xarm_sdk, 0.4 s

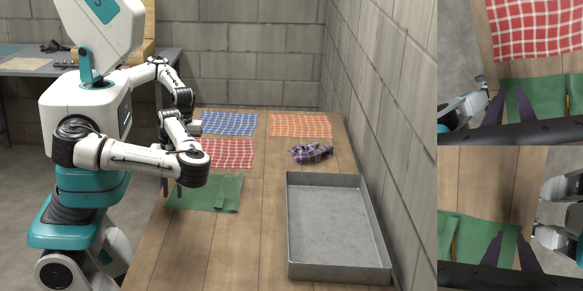R 272 35 44, 0 0 -100, -100 9 0, 33. L 294 249 44, 0 0 -100, 100 -10 0, 26. Base. Camera 432 -1441 876, -1 91 -41, 100 1 0
right.set_servo_cartesian([272.0, 34.8, 44.1, -179.8, 0.1, -95.4])
right.set_gripper_position(222)
left.set_servo_cartesian([294.3, 248.5, 44.2, -179.7, -0.1, 84.3])
left.set_gripper_position(174)
base.move(0.0, 0.0, 0.0)

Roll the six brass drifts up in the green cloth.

right.set_servo_cartesian([267.5, 35.3, 18.5, -179.8, 0.1, -95.4])
right.set_gripper_position(231)
left.set_servo_cartesian([291.3, 249.5, 19.0, -179.8, 0.0, 84.3])
left.set_gripper_position(234)
base.move(-0.1, 0.0, 0.0)
